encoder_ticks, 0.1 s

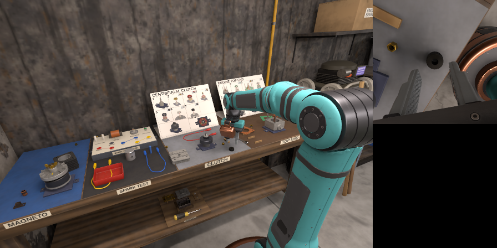R joints 0 -11 119 0 72 -142, 527 -4 59, 0 0 -100, -62 -78 0, 39. Base. Camera -311 360 583, 90 -13 -42, -18 -98 -6
2053,1920,3405,2047,2866,434,39,0,0,2048

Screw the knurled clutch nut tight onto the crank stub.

2054,1922,3413,2047,2856,434,39,0,0,2048
